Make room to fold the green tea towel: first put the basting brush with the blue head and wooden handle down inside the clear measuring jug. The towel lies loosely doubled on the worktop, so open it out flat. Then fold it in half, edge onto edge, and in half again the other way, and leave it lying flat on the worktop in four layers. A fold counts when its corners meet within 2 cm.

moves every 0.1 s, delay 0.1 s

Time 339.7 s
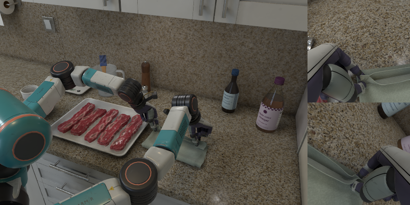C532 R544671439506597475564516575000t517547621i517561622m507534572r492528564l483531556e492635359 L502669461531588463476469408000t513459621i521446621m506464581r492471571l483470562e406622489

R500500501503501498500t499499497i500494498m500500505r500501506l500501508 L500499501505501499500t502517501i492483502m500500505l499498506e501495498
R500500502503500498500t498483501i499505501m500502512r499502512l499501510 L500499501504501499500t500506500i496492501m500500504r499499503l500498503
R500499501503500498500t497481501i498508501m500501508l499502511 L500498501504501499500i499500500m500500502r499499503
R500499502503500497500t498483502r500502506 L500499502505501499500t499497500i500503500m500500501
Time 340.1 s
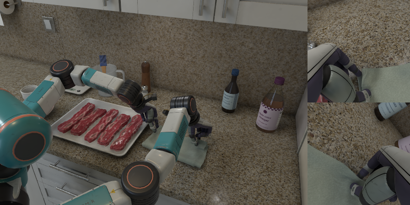C532 R544671440509597478565511575000t516538621i516561622m507534580r491530573l482531564e493636358 L502669462532589468475476406012t515474622i515431623m506464586r492469576l482468570e405621488

R504500503503501497500t499493500m499502506r500501503l500501502 L503500504505501499500t500498500
R506500505503501498500t500499500i500501500l500500502 L504500507505501498500i500501500
R507499508503501497500l500500502 L504500510506501498500
R507500509503501496500t500501500 L503500511506502499500
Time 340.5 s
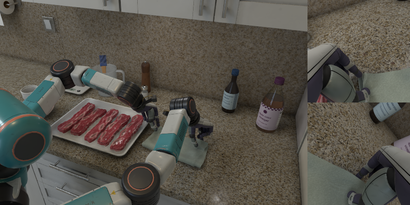C532 R546671442513598483566505575010t515527622i515567623m506536586r491531578l482532569e493637357 L504669465533591475473484405009t515472622i515433623m506464587r491469578l482468570e406621488

R507500509504500496500 L504500511506502499500
R508500509504500497500 L504500512507501498500
R508499511504501497500 L503500512507501498500
R507499511504501496500 L503500512507501498500
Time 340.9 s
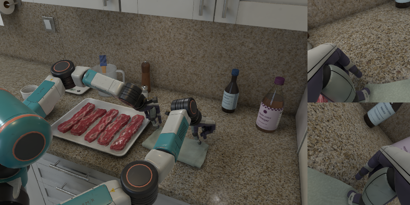C532 R550671446517598488567497574009t515528622i515567623m506537587r491531578l482532570e492638359 L506670470534592484470494405009t515472622i515433623m506464587r491469578l482468570e406621488

R507500509504500496500 L503500511506501498500
R507499507503500497500 L503499508505501499500
R504492505502500498500e497491506 L502493506504501499500
R501484502e497484502 L501485503e499492498
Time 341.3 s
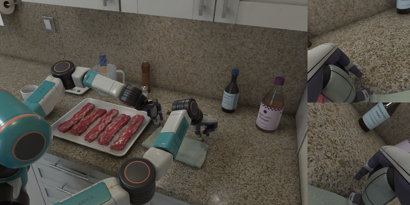C532 R553671451522597493567491574009t515528622i515567623m506537587r491531578l482532570e490638363 L507669475536593491469503405009t515472622i515433623m506464587r491469578l482468570e406622489

R499480495501501500500e500485496 L499480496501501500500e499490496
R497480490501501501500 L498480490501502501500e500488496
R497484483501501501500 L497484483502503501500e502491496
R495487479501502501500 L496486478503503501500e503492496
